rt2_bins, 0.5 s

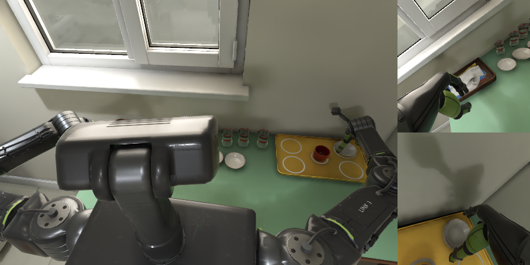R 641 -543 50, 10 8 -99, 69 -73 1, 96, tips 15 -8 124, 23 102 125, 6 103 126, -10 40 66, -22 39 60. L 409 317 181, 2 -12 -99, -100 5 -2, 21, tips 15 -29 124, 23 -65 126, 7 -65 125, -10 -40 66, -21 -39 60. Base. Camera -108 -97 819, 68 16 -71, 17 -98 -5

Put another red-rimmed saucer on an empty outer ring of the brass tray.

0 103 171 157 128 128 128 0 128 128 128 128 128 128 128 128 128 128 128 128 128 128 128 128 128 128 128 128 128 200 128 128 128 128 128 128 128 128 128 128 128 128 128 128 128 128 128 128
